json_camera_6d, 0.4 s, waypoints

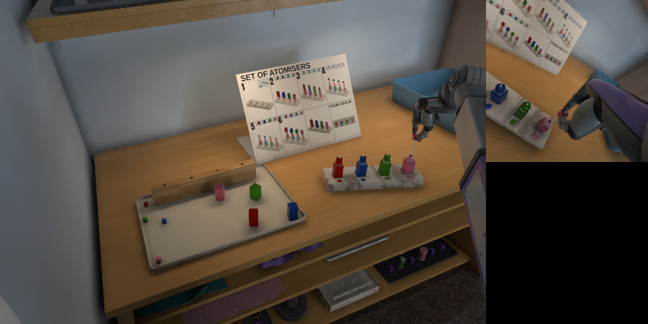R 489 -76 955, 4 81 58, -3 -58 81, 0, tips 15 36 121, 16 64 122, 7 33 70, -8 29 64, -17 31 56. Base. Camera 1466, -5 -82 -57
{"arm": {"position": [0.489, -0.076, 0.955], "rotation": [-0.999, 0.050, 0.001, -0.028, -0.583, 0.812], "gripper": 0.000, "thumb": [0.015, 0.036, 0.121], "index": [0.016, 0.064, 0.122], "middle": [0.007, 0.033, 0.070], "ring": [-0.008, 0.029, 0.064], "little": [-0.017, 0.031, 0.056]}, "base": [0.000, 0.000, 0.000]}

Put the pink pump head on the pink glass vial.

{"arm": {"position": [0.493, -0.041, 0.978], "rotation": [-0.999, 0.050, 0.001, -0.030, -0.606, 0.795], "gripper": 0.000, "thumb": [0.016, 0.044, 0.118], "index": [0.017, 0.055, 0.121], "middle": [0.007, 0.033, 0.069], "ring": [-0.008, 0.029, 0.063], "little": [-0.017, 0.031, 0.057]}, "base": [0.000, 0.000, 0.000]}
